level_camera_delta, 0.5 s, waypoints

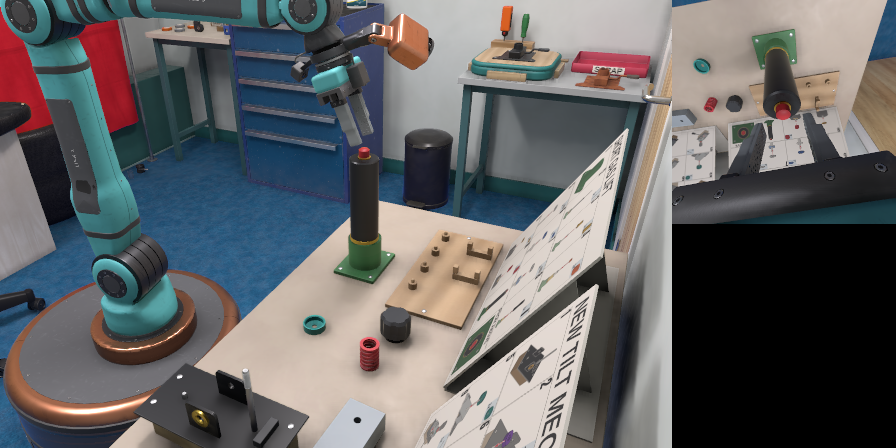R 32 329 895, 33 93 -15, 41 0 91, 46. Camera 606, -2 50 87, 100 3 0

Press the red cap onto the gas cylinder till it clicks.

R452443522500500500514
